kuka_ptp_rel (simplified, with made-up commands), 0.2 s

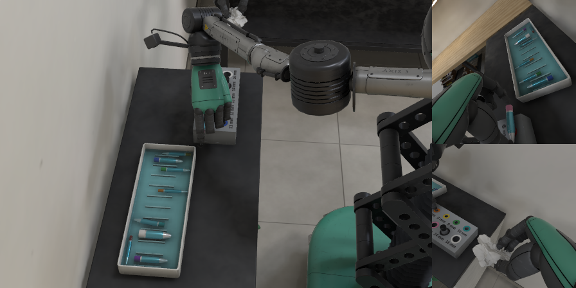R joints 88 75 -98 108 -89 35 -156, 500 -238 119, -7 37 -93, 98 22 1, 9, tips 13 29 125, 24 54 126, 6 50 127, -10 43 56, -22 42 51. L joints 84 -2 -101 48 73 -113 155, 521 73 56, -2 7 -100, 26 -96 -7, 52, tips 6 14 121, 21 -64 125, 6 -43 74, -10 -40 66, -22 -39 59. Torso joints 308. Base. Camera 385 898 960, 9 -65 -75, -99 -13 0

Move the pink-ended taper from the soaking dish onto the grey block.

R: GRIP(0.0)
L: PTP_REL {A1 0.16, A2 -0.03, A3 0.11, A4 0.03, A5 0.03, A6 -0.18, A7 -0.04}
L: GRIP(50.8)
L: SET_thumb({thumb_x 1.8, thumb_y -1.2, thumb_z 1.1})
